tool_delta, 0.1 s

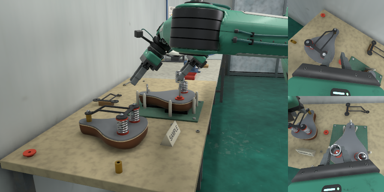R 144 241 1008, -64 76 2, 3 0 100, 35. L -44 223 883, -63 77 -7, -12 0 99, 32. Base. Camera 414, -1 31 95, 100 3 0

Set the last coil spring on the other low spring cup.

R490500510500500500465 B500500500
